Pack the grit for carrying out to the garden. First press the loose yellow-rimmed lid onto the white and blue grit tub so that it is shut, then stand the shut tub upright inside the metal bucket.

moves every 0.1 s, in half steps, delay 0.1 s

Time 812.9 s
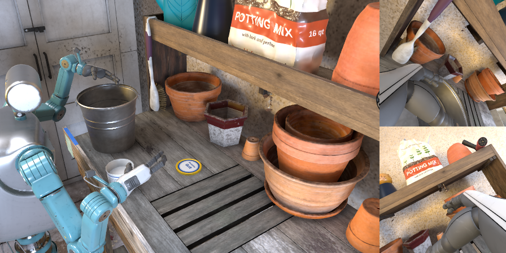C529 R464658478511513599592462495096t515488623i521606624m504606625e413728451 L400648626558514420427464442096t515512623i521394624m504394625e322698646

hold
Rt500499499i500502499
Rt500492497i500509496m500505498
Rt499485492i500517490m500512493
Rt501480487i500522484m500520486
Rt501484488i500517487m500515489
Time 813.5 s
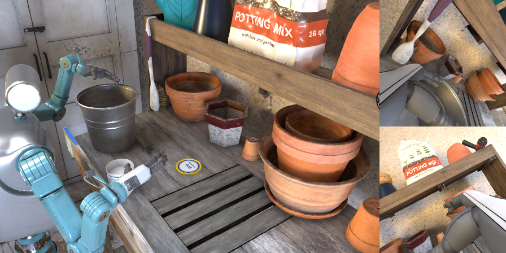C529 R464658478511513599592462495096t515481620i521612622m504611623e413728451 L400648626558514420427464442096t515512623i521394624m504394625e322698646

Rt499491491i500510490m500510491
Rt499496495m500506494
Rt500498497
Rm500503498
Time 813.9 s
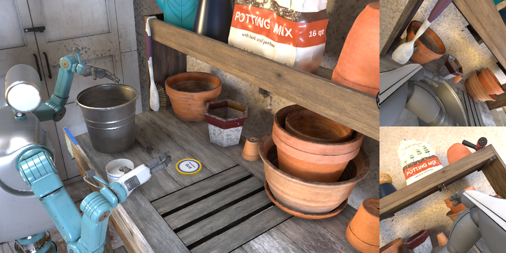C529 R464658478511513599592462495096t515465608i521629608m504628610e413728451 L400648626558514420427464442096t515512623i521394624m504394625e322698646

R502496510496502500500
R504488524491504500500
R509480542484508501500
R512476559476512500500
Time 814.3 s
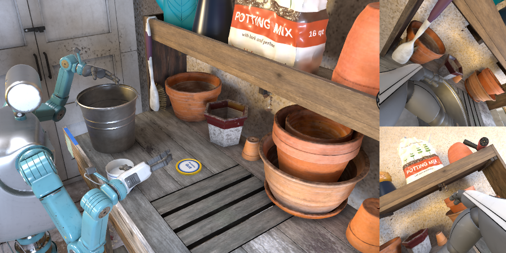C529 R465657481512516598592462495096t515464606i521630607m504631608e414727450 L401648626558514420427464442096t515512623i521394624m504394625e322698646

R513478570470512499500
R514482578468512498500
R512490581468512498500
R512496583467510495500
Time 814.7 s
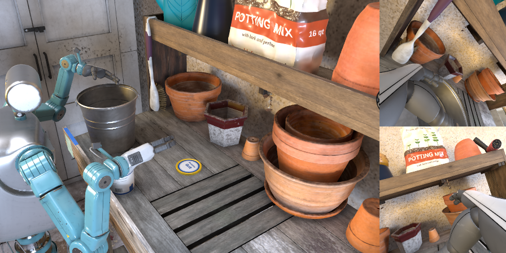C529 R468653495520536591592461495096t515464606i521630607m504631608e420717442 L401648626558514420427464442096t515512623i521394624m504394625e322698646

R510504582466508493500e540424472
R509510579466508493500
R507516579467508491500
R506522576468506489500e538414494
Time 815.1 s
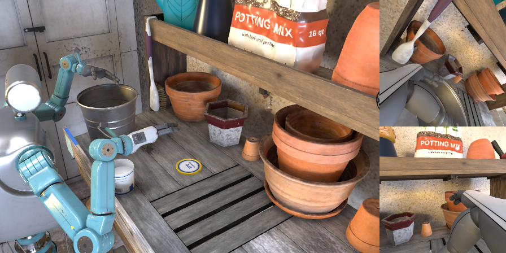C529 R470655512528557578590456500096t515464606i521630607m504631608e429700435 L401648626558514420427464442096t515512623i521394624m504394625e322698646

R505530573468506489500e547444531
R506534576468506489500e556474569
R505536578467504486500e553496589
R501542578467504485500
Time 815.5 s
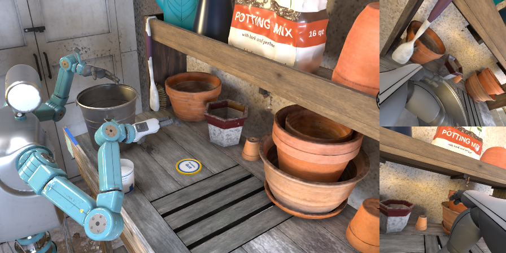C529 R472661527537571560586450506096t515464606i521630607m504631608e439687440 L401648626558514420427464442096t515512623i521394624m504394625e322698646

R499546577467504485500
R500550575467504485500
R498550570470504484500e520494569
R498546561474502485500e519470544
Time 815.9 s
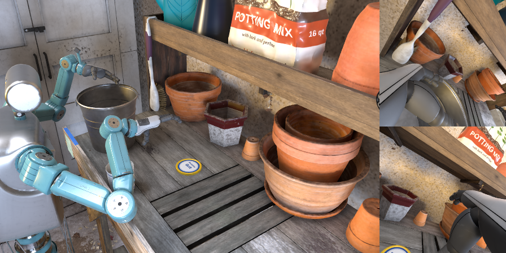C529 R473671543547579540581443517096t515464606i521630607m504631608e446689460 L401648626558514420427464442096t515512623i521394624m504394625e322698646

R497542554477502487500e520438527
R498540546481502489500e518420524
R499534535484502492500e512424526
R500522520489502495500e507456519
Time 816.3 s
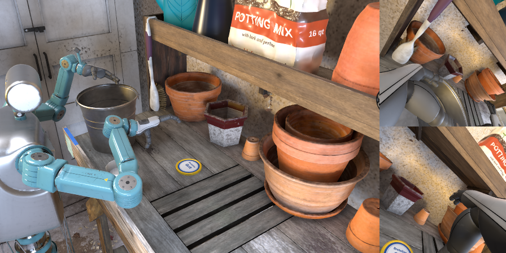C529 R473680554556579526575439525096t515464606i521630607m504631608e451678469 L401648626558514420427464442096t515512623i521394624m504394625e322698646

Re502484505
hold
hold
R500502500
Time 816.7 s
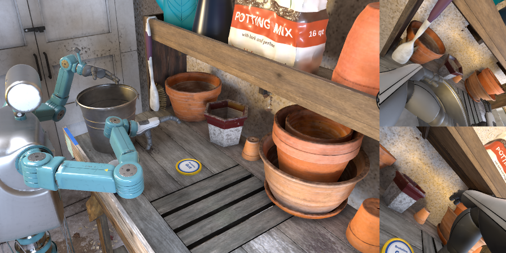C529 R473683556558578521574438527096t515464606i521630607m504631608e451672471 L401648626558514420427464442096t515512623i521394624m504394625e322698646

hold
R508508502498498504500t500504505i500493505m500495505
R519522507497498507500
R534540512492496512500t500504504m500495504
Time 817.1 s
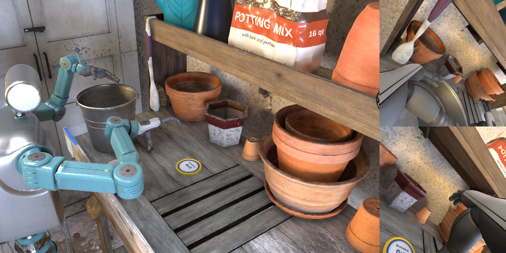C529 R474684557557580521574440528096t515466609i521627610m504628610e451672470 L400648626558514420427464442096t515512623i521394624m504394625e322698646

R548556516490494517500t500502502i500499500m500499500
R559568517487492523500t500503501i500498502m500498501
R564576519484492525500t499500500i500500501
R561576520483490527500t500501500i500499500
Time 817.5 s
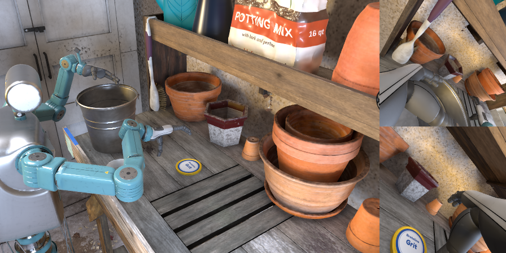C529 R484697560544588516581453536096t515469612i521623613m504625613e451675470 L400648626558514420427464442096t515512623i521394624m504394625e322698646

R555572519482490529500t500506504i500496502m500497502
R546566515482490529500t501500500i500499500m501500500
R538560514482490529500t500502501i500498501m500499500
R530552512483490527500t500498499i500503499m500501500
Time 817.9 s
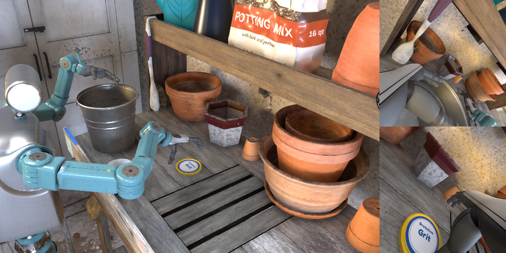C529 R494712563523597505585477547096t516472613i521621614m504623614e451676475 L401648626558514420427464442096t515512623i521394624m504394625e322698646

R523544508484492525500m500501500
R513538506488494521500
R505536503494496513500
R502528501
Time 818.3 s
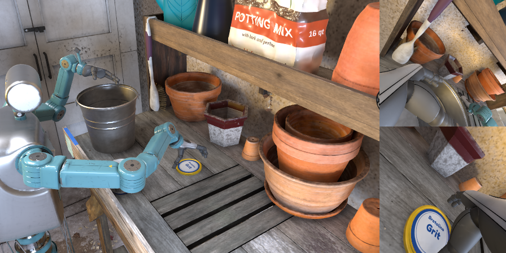C529 R498722564506600496585498553096t516471613i521624613m504624614e451677483 L401648626558514420427464442096t515512623i521394624m504394625e322698646

R500516500
R500504500500500500500
hold
hold
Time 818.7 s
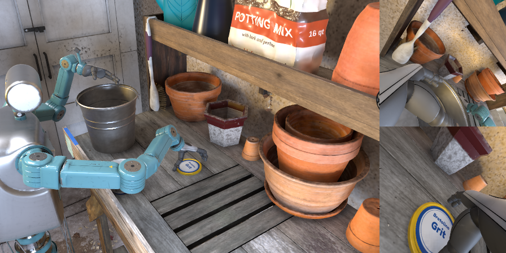C529 R498725564505600495584499554096t516470613i521624613m504624614e451678484 L400648626558514420427464442096t515512623i521394624m504394625e322698646

R500500500
R499504502
R499508502
R500510500
R500510500
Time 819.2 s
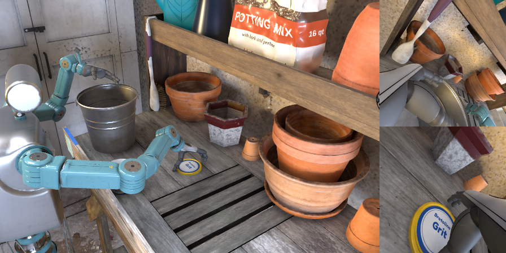C529 R498726564505600495584499554096t516470613i521624613m504624614e451678484 L401648626558514420427464442096t515512623i521394624m504394625e322698646

R500510500
R500510500
R500510500
R500500500
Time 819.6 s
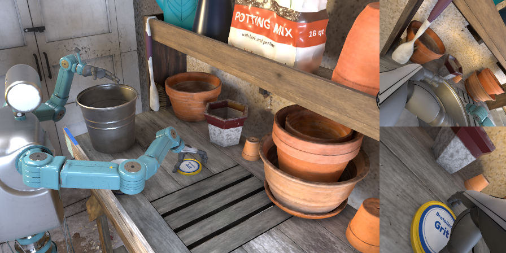C529 R498727564505600495584499554096t515470612i521624613m504624614e451679484 L400648626558514420427464442096t515512623i521394624m504394625e322698646

hold
hold
Rt500499500
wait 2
R500500500t500503501i500496503m500497502
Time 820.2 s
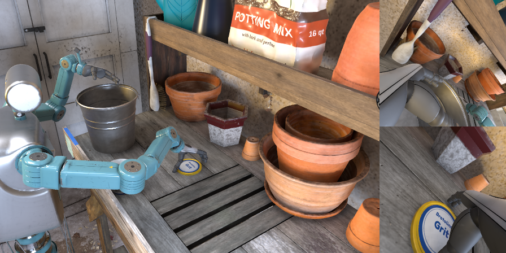C529 R498727564504600495584499554096t515469613i521624613m504624614e451679484 L401648626558514420427464442096t515512623i521394624m504394625e322698646

R500492500t500506503i500494505m500495504
R500486500t500505503i500493505m500495504
Rt500503502i500493505m500495504
R500500500i500492505m500494504
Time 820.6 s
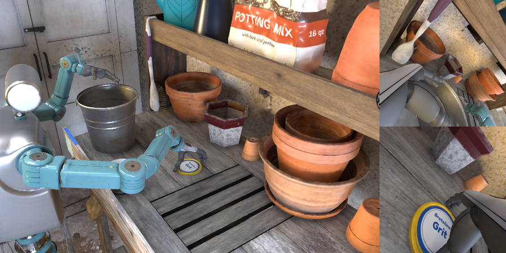C529 R498726564505600495584499554096t515474615i521617618m504619618e451678484 L401648626558514420427464442096t515512623i521394624m504394625e322698646

Rt500501500i500492504m500494503
Rt500503501i500491504m500494503
Rt500504502i500492503m500494503
Rt500504503i500494503m500495503
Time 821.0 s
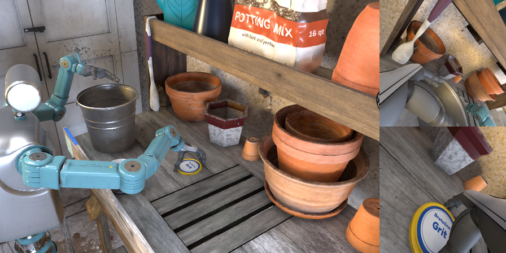C529 R498725565505600495584498554096t515477616i521609622m504613621e451678484 L400648626558514420427464442096t515512623i521394624m504394625e322698646

Ri500498501m500495503
R501504498t500498499i501500500m500494503
Rm500493503
Rm500492502
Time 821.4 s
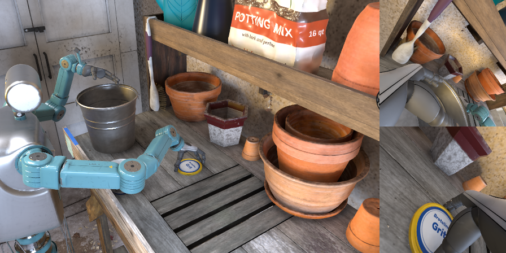C529 R498725565506600496584497554096t515477617i521607624m504611624e451678484 L400648626558514420427464442096t515512623i521394624m504394625e322698646

Ri500502499m500492501
R498506499m500492501
Rm500494501
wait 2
R499504497
Rm500501500
Rt500504501i500496501m500499500
Rt500506503i500495502
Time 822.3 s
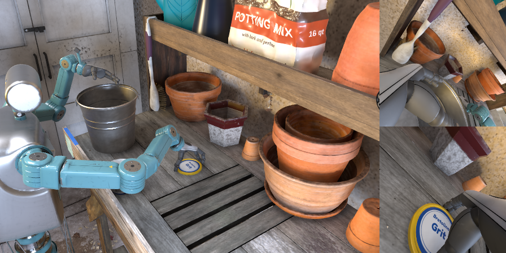C529 R498725565506600496584498554096t515476616i521606624m504608624e451678484 L400648626558514420427464442096t515512623i521394624m504394625e322698646

hold
Rm500498500
Rt500503501m500497501
hold
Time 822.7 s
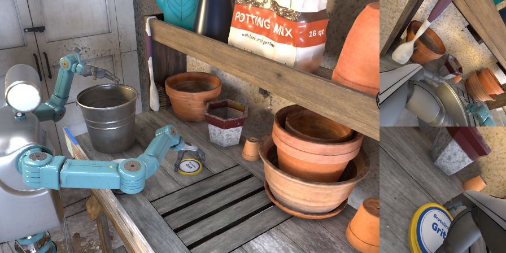C529 R498725565505600496584498554096t515478618i522606624m504608624e451678484 L400648626558514420427464442096t515512623i521394624m504394625e322698646

hold
R498504499
hold
hold
R498496499e499492502 L498492499e493490501
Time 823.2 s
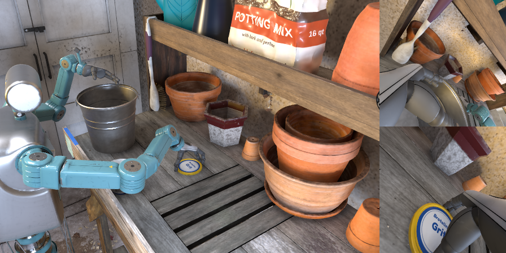C529 R498725565505600496584498554096t516478618i522606624m504608624e451678484 L400648626558514420427464442096t515512623i521394624m504394625e322698646

R498482499e495476502 L498480499e484474501
R500466500500500500500t500502500i499493502m500499500e491460505 L498466499e480458500
R500454500e489450504 L496456498501500498500e481448498
R498446499e489446504 L498448499e485442499
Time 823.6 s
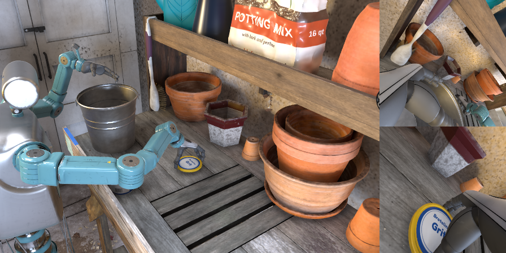C529 R498719564505600496584498553096t516479618i521606624m504606625e450673484 L400643626558514419427464442096t515512623i521394624m504394625e319693646

R500446500e489448504 L500446500e489440499
R500452500e489452504 L500452500e490446498
R500460500e489454504 L500458500e491452496
R500460500t498501500i500494502e489454504 L502460501e491454496
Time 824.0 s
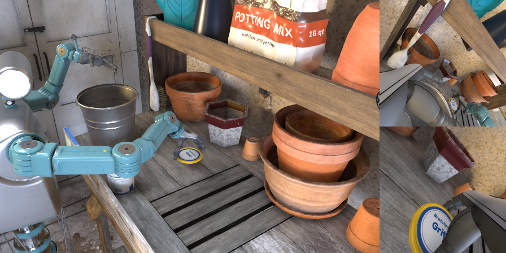C529 R498708564505600495584498554096t516479618i521606624m504607625e448662485 L400632626558514419427465442096t515512623i521394624m504394625e317681646

R500462500e489456504 L502462501e491456496
R500462500e491458505 L500462500e491456496
R500460500e491458505 L500462500e493456497
R500462500e491458505 L500462500e494458495
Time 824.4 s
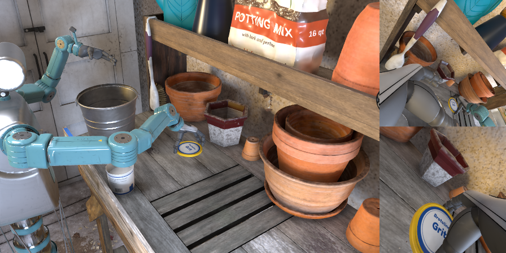C529 R498700564505600495584498553096t515479617i521607624m504607625e446653486 L400623626558514419427465442096t515512623i521394624m504394625e315671645

R500462500e491456505 L500462500e494456495
R499462502e490456506 L502460501e494454495
R500460500e490454506 L502458501e493452497
R500460500e490452506 L502460501e493452497
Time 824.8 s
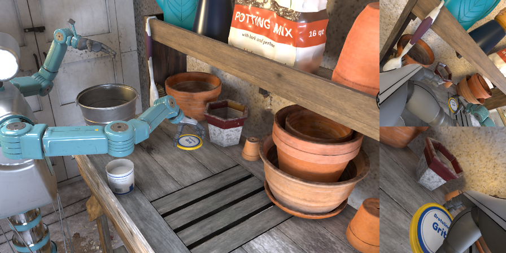C529 R498691564505600495584498554096t515479617i522607624m504607625e444643487 L400614626558514419427465442096t515512623i521394624m504394625e314662644

R500466500e490456506 L501466503499500502500e491456496
R500478500e492466507 L501478503e491468496
Re496482503 Le492484498
R502498501t501500500i499493502m500498500
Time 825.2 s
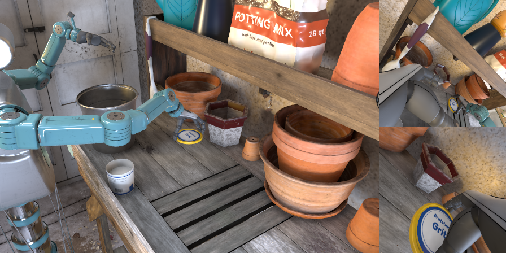C529 R498685564505600495584498554096t515479617i522607624m504607625e442634488 L400608626557514419427464442096t515512623i521394624m504394625e312652643

hold
L500496500
hold
hold
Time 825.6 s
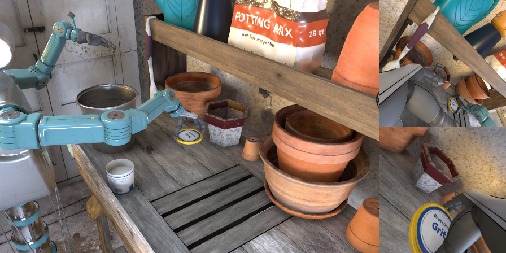C529 R498685565505600495584498554096t516478617i521606624m504606624e442634489 L400608626557514419427464442096t515512623i521394624m504394625e311652643

R500488500t498501501m500500501
R498474499500498500500
R489472495500488500500
R479484488499476502500
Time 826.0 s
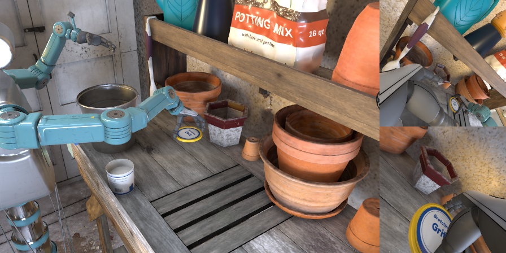C529 R497682564505600496584498555096t515477617i521605624m504606625e442632488 L401608626557514419427464442096t515512623i521394624m504394625e311652643

R460492477499468502500
R438496466500464500500
R420496458500464500500
R408496452499468502500
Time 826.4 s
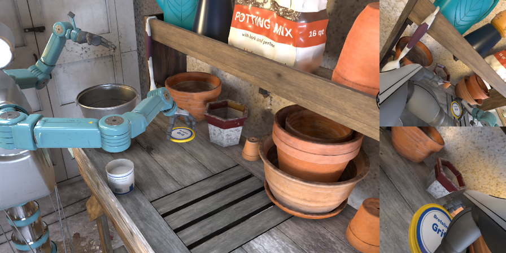C529 R487680559507600497568498573096t514477617i521605624m504606625e443632476 L401608626557514419427464442096t515512623i521394624m504394625e311652643

R402498449499472502500
R403500447499474502500
R403500447499476502500
R403500447499478502500
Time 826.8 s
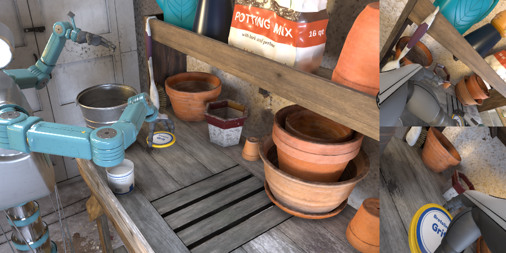C529 R467680548507600498552498586096t514477617i521605624m504606625e442632458 L401608626557514419427464442096t515512623i521394624m504394625e311652643

R402500449499476502500t501503501
R402500449499472502500
R406500451499470502500
R412502452499468502500
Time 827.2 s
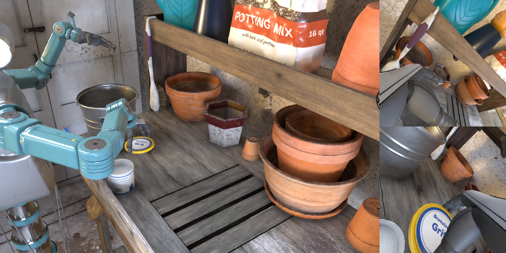C529 R447679537508600499535498594096t515478617i521605624m504606625e438632444 L400608626557514419427464442096t515512623i521394624m504394625e311652643

R426502460499472502500
R443500471499478502500
R466500484499488502500
R487500494499496502500
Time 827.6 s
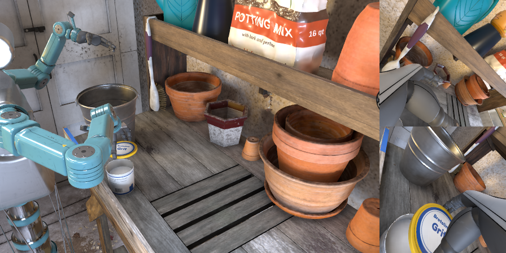C529 R432679530508600501517498599096t515478617i521605624m504606625e433631434 L400608626557514419427464442096t515512623i521394624m504394625e311652643

hold
hold
R495520502499500502500
R489542504496500503500
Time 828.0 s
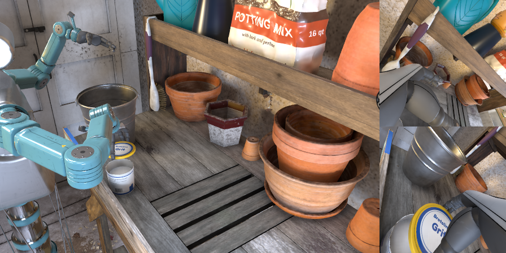C529 R432680529507600500516499599096t515478617i521605624m504606625e432631433 L400608626557514419427464442096t515512623i521394624m504394625e311652643

R488560506496500505500e508518517
R491568505496500503500e507518514
R495560502497500501500
R497542501
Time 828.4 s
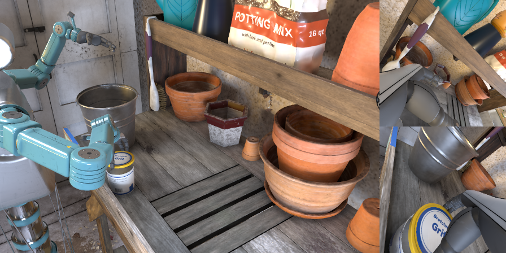C529 R429693530505600497516502599096t515478617i521605624m504606625e434635436 L401608626557514419427464442096t515512623i521394624m504394625e311652643

R500526500
R501518498
R499510497
R500504496502500501500
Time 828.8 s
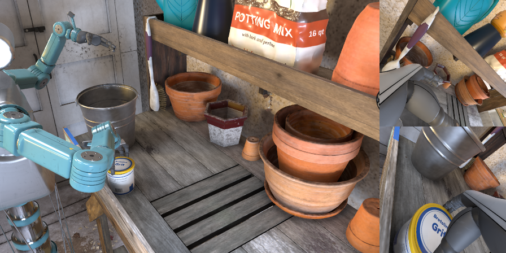C529 R429698530505600497516502599096t515478617i521605624m504606625e434637437 L400608626557514419427464442096t515512623i521394624m504394625e311652643

R501502494504500500500
R499504493505500498500
R497504496505500498500
R499504497504500500500
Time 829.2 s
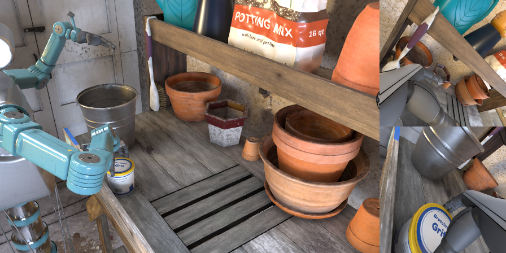C529 R429699529505600500516499599096t516478617i521605624m504606625e432637435 L400608626557514419427464442096t515512623i521394624m504394625e311652643

R500502500504500500500
hold
hold
R500502500
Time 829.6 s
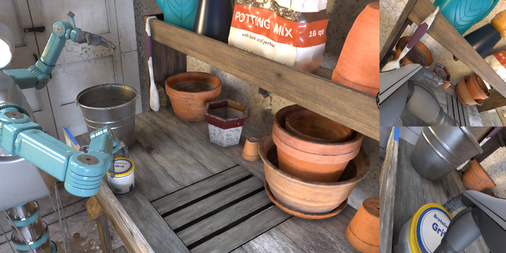C529 R429699529506600502516497599096t516478617i521605624m504606625e432638433 L400608626557514419427464442096t515512623i521394624m504394625e311652643

R500506500
R500510500
R500512500t499502500i500494502m500500499
R500514500
R502516501
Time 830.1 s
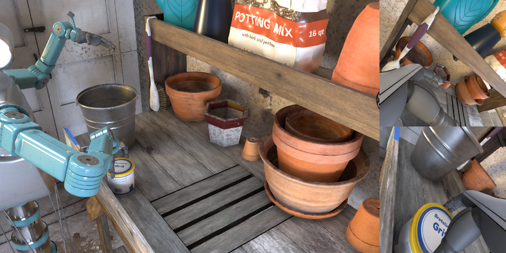C529 R429700529506600503516496599096t516478617i521606624m504606625e432638433 L400608626557514419427464442096t515512623i521394624m504394625e311652643

R502518501
R503520499
R503520499
R503522499
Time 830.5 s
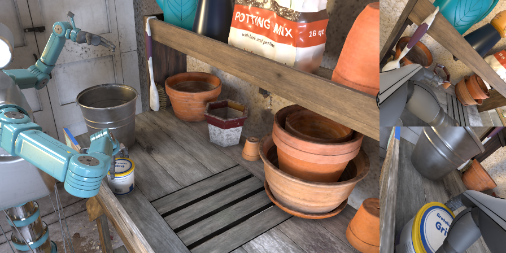C529 R429702529506600503516496599096t516478617i521608623m504606624e432639434 L400608626557514419427464442096t515512623i521394624m504394625e311652643

R503522499
R504526497t499503502i500492503
R504528497
R503528499
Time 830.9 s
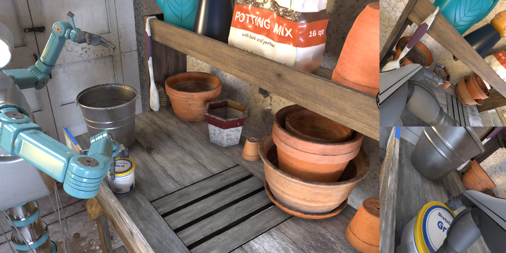C529 R429703529506600504516495599096t516478617i521610622m504606624e431640433 L400608626557514419427464442096t515512623i521394624m504394625e311652643

R504530497
R504532497
R504500500
hold
